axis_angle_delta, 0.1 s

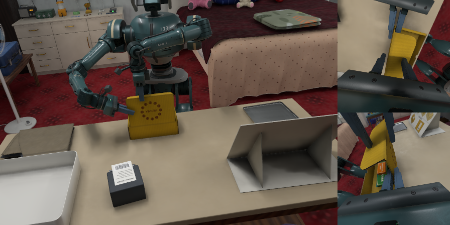R 518 -54 952, -21 86 -47, 97 24 0, 6. L 492 -4 1018, 1 0 -100, -97 -22 0, 44. Base. Camera 1601 301 1593, -85 -15 -51, -12 99 -8

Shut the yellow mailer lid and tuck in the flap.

right position: 0.1 -0.4 0.0; rotation: -0.06 0.72 0.69 0.7; gripper: 3.7
left position: 0.1 0.1 -0.3; rotation: -0.01 -0.72 -0.69 0.1; gripper: 4.4
base: 0.0 0.0 0.0
